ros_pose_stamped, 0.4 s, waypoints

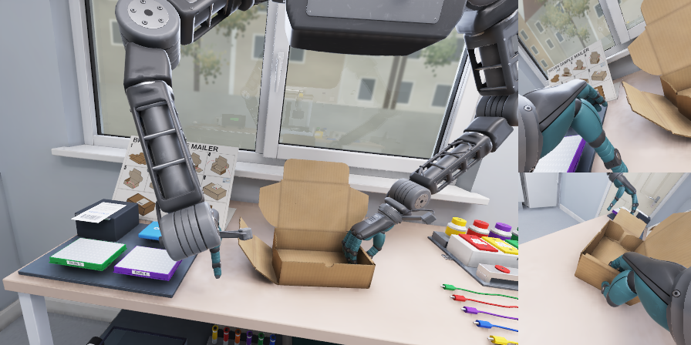R -33 -124 848, -10 -3 -99, -14 99 -1, 4, tips 20 57 112, 25 75 125, 3 76 131, -14 76 123. L -135 271 907, 41 -5 -91, -87 -33 -37, 96, tips 17 31 114, 22 -88 128, 4 -83 126, -12 -95 122. Base. Camera -611 145 1230, 96 7 -27, 10 -99 9
right_pose: {position: {x: -0.0330, y: -0.1237, z: 0.8485}, orientation: {x: 0.070, y: -0.996, z: 0.009, w: 0.052}}
right_gripper: {position: 0.0036}
right_thumb: {thumb_x: 0.0197, thumb_y: 0.0570, thumb_z: 0.1120}
right_index: {index_x: 0.0251, index_y: 0.0751, index_z: 0.1251}
right_middle: {middle_x: 0.0028, middle_y: 0.0761, middle_z: 0.1310}
right_ring: {ring_x: -0.0144, ring_y: 0.0762, ring_z: 0.1229}
left_pose: {position: {x: -0.1347, y: 0.2711, z: 0.9074}, orientation: {x: -0.795, y: 0.569, z: -0.186, w: 0.099}}
left_gripper: {position: 0.0960}
left_thumb: {thumb_x: 0.0171, thumb_y: 0.0310, thumb_z: 0.1140}
left_index: {index_x: 0.0219, index_y: -0.0881, index_z: 0.1284}
left_middle: {middle_x: 0.0042, middle_y: -0.0834, middle_z: 0.1256}
left_ring: {ring_x: -0.0123, ring_y: -0.0947, ring_z: 0.1221}
base: {forward: 0.0000, left: 0.0000, turn_left: 0.000}

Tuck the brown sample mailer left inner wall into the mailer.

right_pose: {position: {x: -0.0326, y: -0.1249, z: 0.8429}, orientation: {x: 0.067, y: -0.996, z: 0.020, w: 0.051}}
right_gripper: {position: 0.0000}
right_thumb: {thumb_x: 0.0226, thumb_y: 0.0763, thumb_z: 0.0967}
right_index: {index_x: 0.0232, index_y: 0.0595, index_z: 0.1221}
right_middle: {middle_x: 0.0031, middle_y: 0.0679, middle_z: 0.1295}
right_ring: {ring_x: -0.0141, ring_y: 0.0705, ring_z: 0.1221}
left_pose: {position: {x: -0.1306, y: 0.2313, z: 0.9074}, orientation: {x: -0.816, y: 0.538, z: -0.179, w: 0.115}}
left_thumb: {thumb_x: 0.0176, thumb_y: 0.0309, thumb_z: 0.1142}
left_index: {index_x: 0.0221, index_y: -0.0886, index_z: 0.1283}
left_middle: {middle_x: 0.0042, middle_y: -0.0840, middle_z: 0.1256}
left_ring: {ring_x: -0.0123, ring_y: -0.0928, ring_z: 0.1217}
base: {forward: 0.0000, left: 0.0003, turn_left: 0.000}
